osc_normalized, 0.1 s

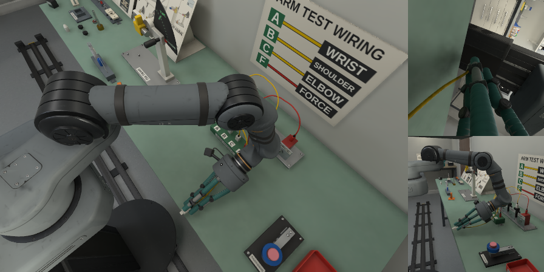R 282 -158 47, -89 11 -45, -33 -83 45, 19. Base. Camera 231 -270 706, 33 36 -87, 75 -67 1

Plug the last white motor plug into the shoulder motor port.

[0.000, 0.000, 0.000, 0.000, 0.000, 0.000, 1.00, 0.000, 0.000, 0.000]
